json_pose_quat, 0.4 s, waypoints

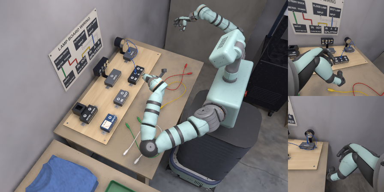R 470 -401 1083, 23 52 -82, 91 -41 0, 24, tips 13 14 90, 13 65 92, 5 36 62. L 431 78 1116, -3 -78 -63, -99 -7 13, 24, tips 13 -14 91, 13 -65 91, 5 -36 62. Base. Camera 93 855 2120, 26 -51 -82, -89 -45 0
{"right": {"position": [0.470, -0.401, 1.083], "rotation": [0.162, -0.802, -0.519, -0.248], "gripper": 0.024, "thumb": [0.013, 0.014, 0.090], "index": [0.013, 0.065, 0.092], "middle": [0.005, 0.036, 0.062]}, "left": {"position": [0.431, 0.078, 1.116], "rotation": [0.336, 0.679, -0.593, 0.273], "gripper": 0.024, "thumb": [0.013, -0.014, 0.091], "index": [0.013, -0.065, 0.091], "middle": [0.005, -0.036, 0.062]}, "base": [0.000, 0.000, 0.000]}

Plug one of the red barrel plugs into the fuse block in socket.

{"right": {"position": [0.470, -0.401, 1.082], "thumb": [0.013, 0.014, 0.091], "index": [0.013, 0.065, 0.091], "middle": [0.005, 0.037, 0.061]}, "left": {"position": [0.387, -0.053, 1.079], "rotation": [0.384, 0.566, -0.690, 0.238], "index": [0.013, -0.064, 0.092]}}
